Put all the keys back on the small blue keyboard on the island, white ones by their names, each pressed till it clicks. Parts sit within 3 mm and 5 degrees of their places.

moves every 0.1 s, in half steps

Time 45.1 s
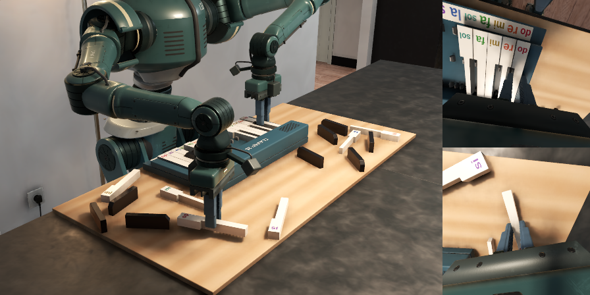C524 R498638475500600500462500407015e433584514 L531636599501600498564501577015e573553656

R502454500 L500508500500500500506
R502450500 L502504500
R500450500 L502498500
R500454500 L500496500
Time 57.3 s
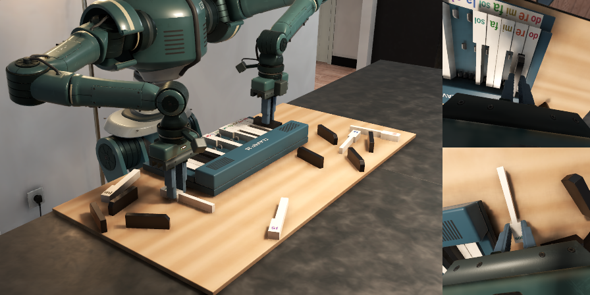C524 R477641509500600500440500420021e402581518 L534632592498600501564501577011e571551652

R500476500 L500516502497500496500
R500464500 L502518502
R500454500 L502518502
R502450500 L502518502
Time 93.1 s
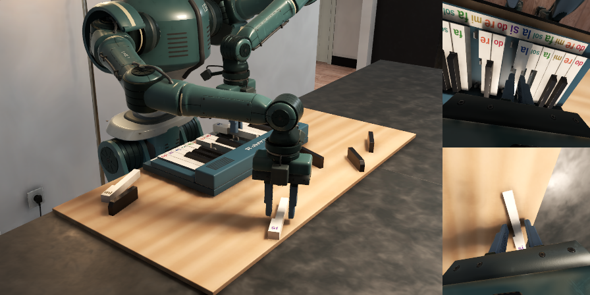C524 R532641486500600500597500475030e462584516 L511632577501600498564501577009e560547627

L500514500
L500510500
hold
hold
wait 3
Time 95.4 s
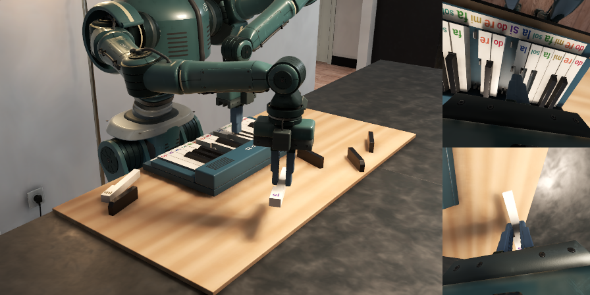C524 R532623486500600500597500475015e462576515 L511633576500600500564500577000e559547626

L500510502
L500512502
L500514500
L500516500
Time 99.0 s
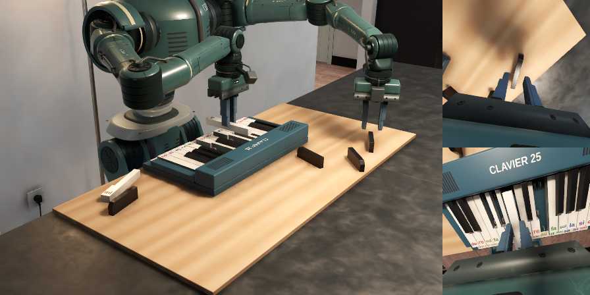C524 R507625574500600499436500423015e461582515 L602632578500600500598500479030e577565648

L500506498
hold
hold
R502502498 L500502500
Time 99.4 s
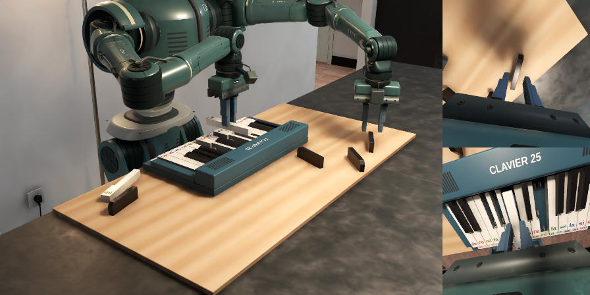C524 R507625574500600499436500423015e461582515 L602633578500600500598500479030e577566648

R505508493 L500512500500502500500
R507516491 L500522500
R505520493 L500526500
R502522498 L500524500
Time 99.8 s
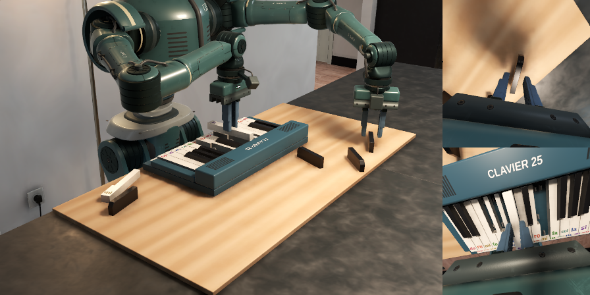C524 R508629572500600499436500423015e460584515 L602638578500600500598500478030e577568647

R500520500 L500516500
R500516500 L500510500500500500470
R500514500
R500514500
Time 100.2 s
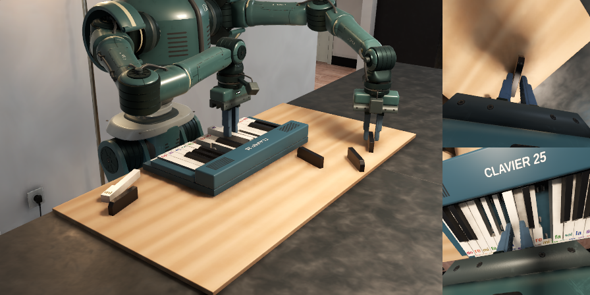C524 R508632572500600499436500423015e459586515 L602639578500600500598500478012e577569647

R498510500
hold
R500500500
hold
L500498500
R500504500 L500494500
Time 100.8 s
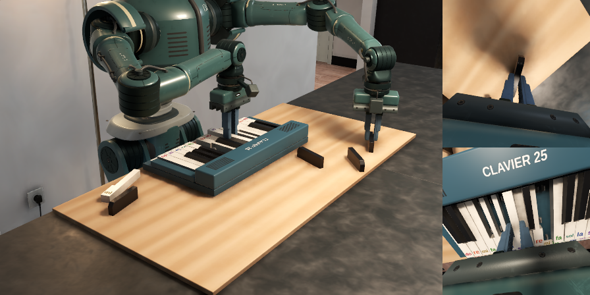C524 R508633572500600499436500423015e459586515 L602639578500600500598500478011e577569647

R500510500 L500488500
R500512498 L500476500
R500510498500500500510 L500464498
R500506498500500500506 L500454498
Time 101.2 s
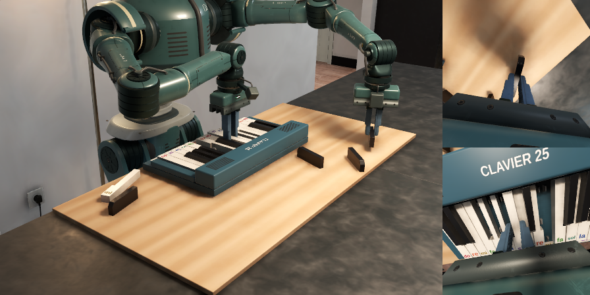C524 R508635572501600500436500423021e459587515 L602635578500600500598500478011e577567648

R500500500 L500450500
R500498500 L502448500
R500496500 L500454500
R500488500 L500466500
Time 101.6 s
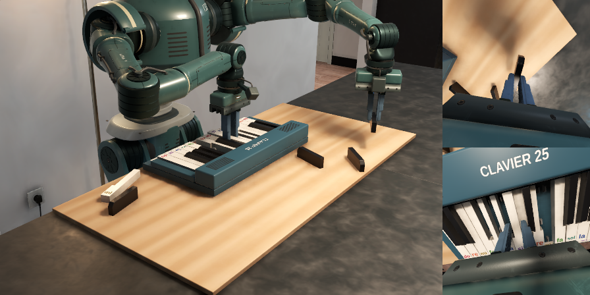C524 R508635572500600499436500423021e459587515 L602624578500600500598500478011e577562648

R500484500 L500478500
R502488502 L502488500
R503496504500500500479
L500500500
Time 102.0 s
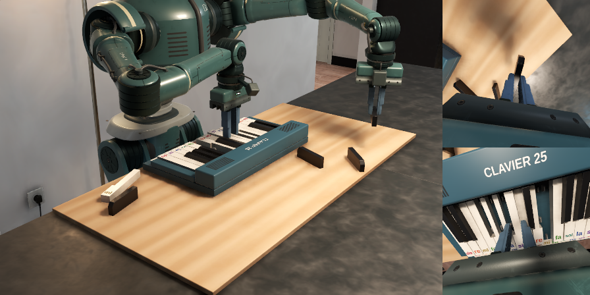C524 R508632572500600500436500423020e459586515 L602621578500600500598500478011e576561648

R500500502
R500502502
R500504502
R500508500
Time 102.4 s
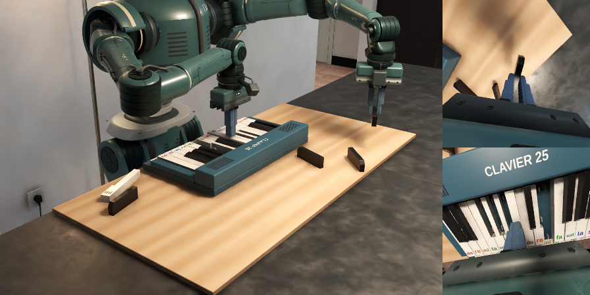C524 R508633573500600499436500423000e460586515 L602621578500600500598500478011e576561648

R500512500
R500516500
R498518500
R498518498502500502500
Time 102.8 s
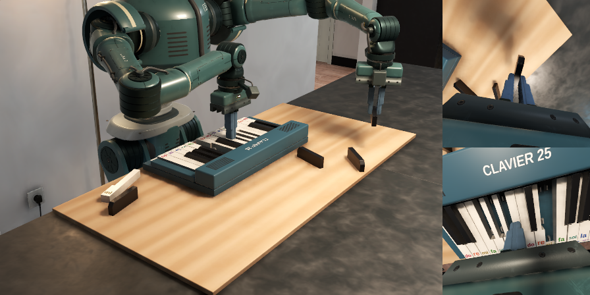C524 R508635573501600499436500423000e459588515 L602621578500600500598500478011e576561648

R498516498
hold
hold
R498510500
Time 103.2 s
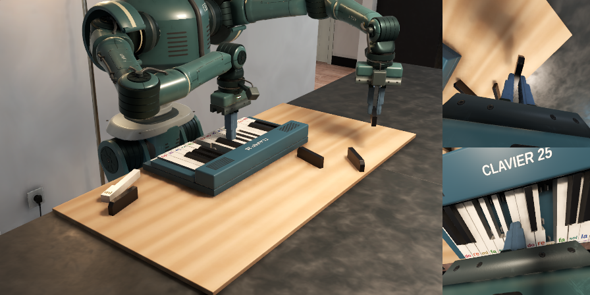C524 R508635573501600500436500423000e459588515 L602621578500600500598500478011e576561648

R498504500
hold
hold
R500490500 L492498499500496500500
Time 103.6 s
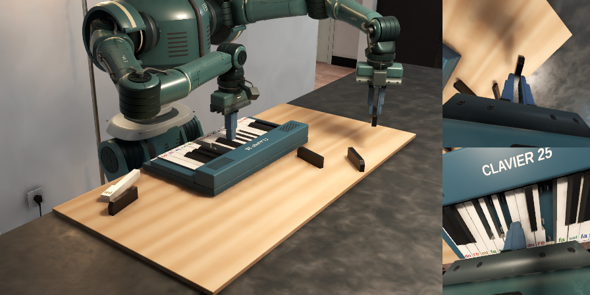C524 R508635573500600500436500423000e459588515 L602621578500600500598500478011e576561648

R500476500 L482496501500492500500
R500462498500498500500 L458496501500484500500
R493462493500494500500 L431498501500474502500e501478516
R479472473500480500500 L403500502500462502500
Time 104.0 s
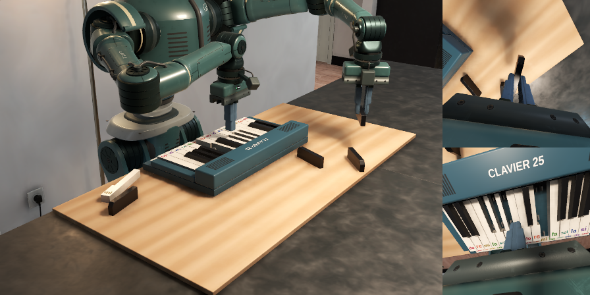C524 R507628572500600500439500421000e459584515 L591621578500600500600500493011e577558651

R463484449500462500534 L383500502502454502500
R440494423500440500500 L373500503502450502500
R423498407500422500500 L369500504502450502500
R413500403500414500500 L371500504502450502500
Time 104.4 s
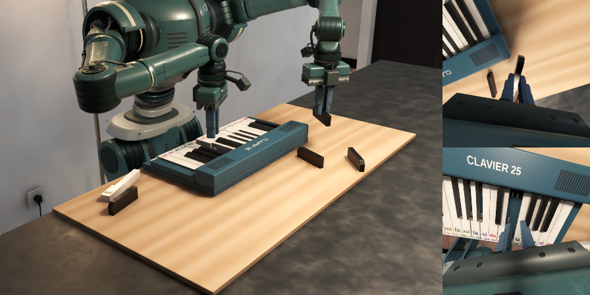C524 R494626555500600500480500402023e439582510 L564621579498600501596501528011e576553652

R407500406500410500500 L372498501502450502500
R402500413500412500500 L374500501502450502500e476468464
R401500417500412500500 L377500503502450500500
R397500428498412500500 L385500503502454500500
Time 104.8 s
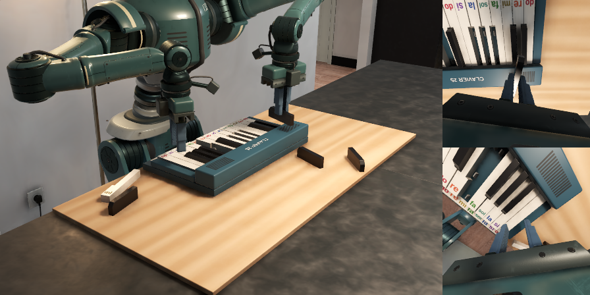C524 R474627537500600500542500409034e405578513 L538621579498600502580501560011e571546645

R396500438498414500500 L397498501502458502500
R396504447500416500500 L417504502502466502500
R396514451500418500500 L441510502502476502500
R414526462498432500500e421476572 L465516500500486500500
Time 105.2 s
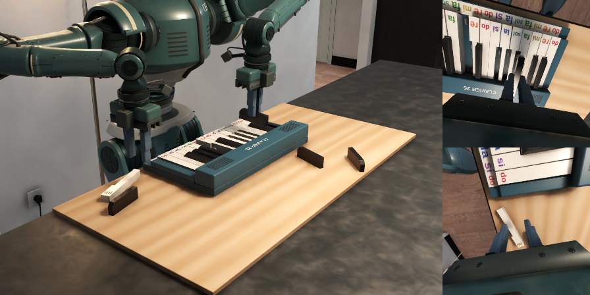C524 R452629526500600500586500448034e379570529 L522622579496600503565500576011e565543637

R439534474498452500500 L486516500500494500500
R465534486500472502500 L498512500
R485530494500488502500
R498518498
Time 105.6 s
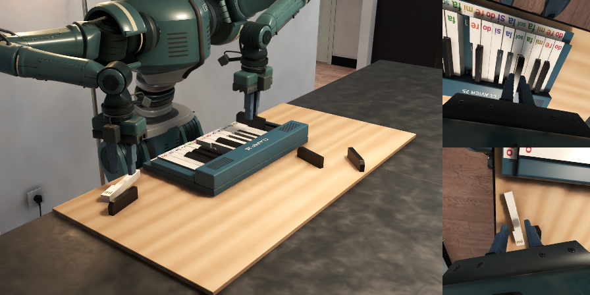C524 R446635523500600500593500464034e373568536 L521624580496600503564500577011e565544636

R500508500
hold
hold
R500500500 L500502500
R498510498 L504508497
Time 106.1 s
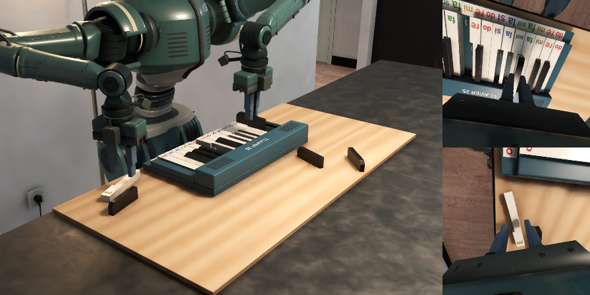C524 R446636523500600500593500464034e373568536 L521624580496600503564500577011e565544636

R495520497 L508516497498500502500
R497524496 L506520497
R498522498 L502520500
R500516500 L500518500
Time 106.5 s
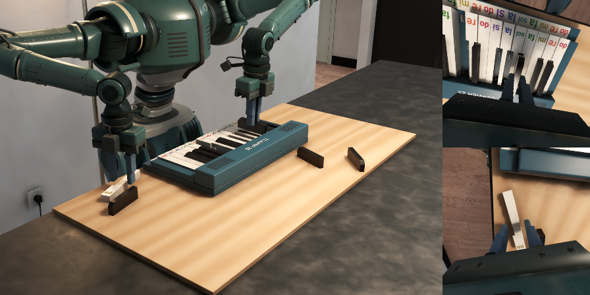C524 R446641522500600500593500464034e373568536 L522628579495600502564502577011e565546635

R500510500500500500466 L500516500
L500516500497500496500
L500514500495500495500
L498508500
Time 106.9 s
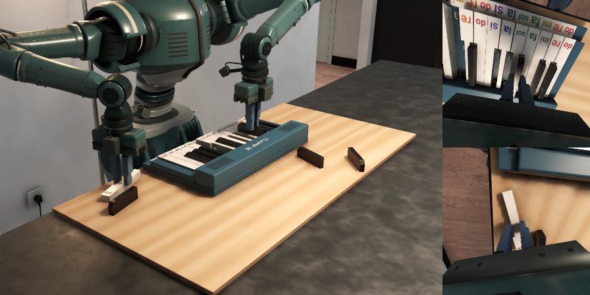C524 R446641522500600500593500464015e374568535 L522631579497600500564502577011e565547634

L500502500
hold
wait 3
R500494500 L500506500497500496500
R500488500 L502514500497500494500
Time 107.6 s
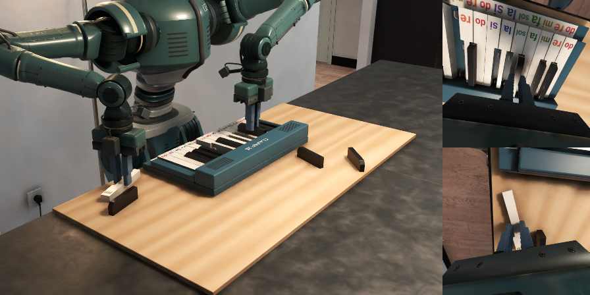C524 R446641522500600500593500464015e374568535 L522632579498600499564502577011e565547634

R500476500 L500518500497500496500
R500464500 L500518500
R502454500 L502518502
R502450500 L502518502
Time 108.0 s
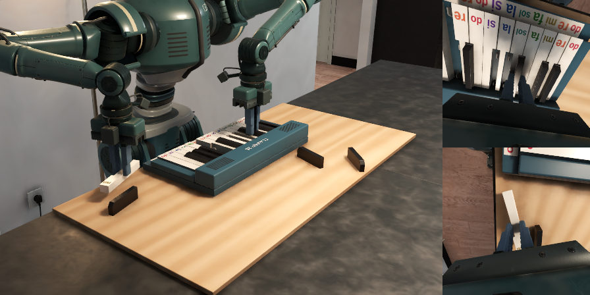C524 R446634523500600500593500464015e372567537 L522634579500600498564502577011e565548633

R502450498 L502516502
R500454498
R502466498 L500510502
R502478500 L500504502
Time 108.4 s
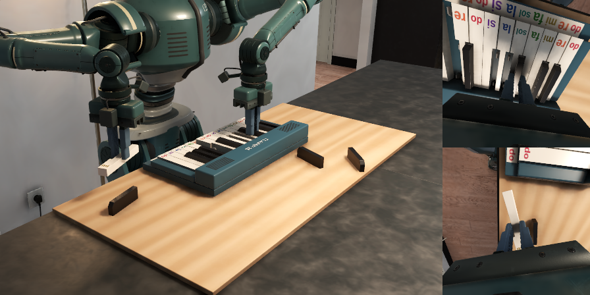C524 R446625522500600500593500464015e372567537 L522635579499600498564502577011e565548633

R502490500
R500496500
hold
hold
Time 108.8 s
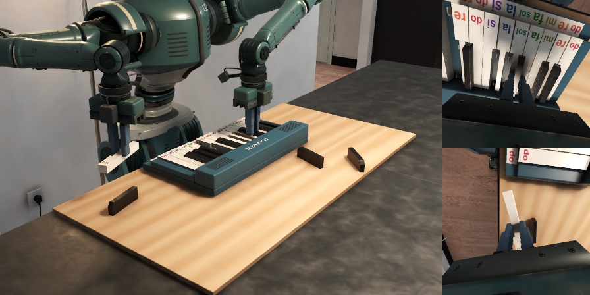C524 R446623522500600500593500464015e372568537 L522635579499600498564502577011e565548633

R507500503500506500500 L500502500500500498510
R515500508500514500500 L500500500500500498506
R537500516500536500500
R561500526500558500500 L500496500
